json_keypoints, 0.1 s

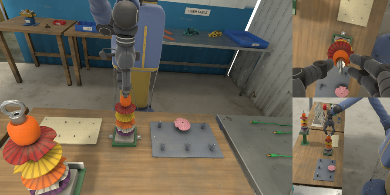R 826 -47 292, 0 0 -100, -99 -15 0, 30, tips 0 -27 176, 15 26 178, -15 25 178. Base. Camera 1361 -14 655, -80 8 -60, 4 100 9
{"arm": {"points": [826.4, -46.5, 412.0, 850.5, -42.9, 291.9, 801.4, -50.4, 292.1], "thumb": [0.0, -26.7, 176.4], "index": [15.2, 26.2, 177.5], "middle": [-15.2, 24.7, 177.8]}, "base": [0.0, 0.0, 0.000]}

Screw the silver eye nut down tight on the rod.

{"arm": {"points": [827.9, -48.2, 411.8, 848.2, -43.4, 291.7, 806.6, -52.9, 291.9], "thumb": [0.0, -22.7, 176.3], "index": [15.2, 23.4, 177.5], "middle": [-15.2, 20.2, 177.8]}}
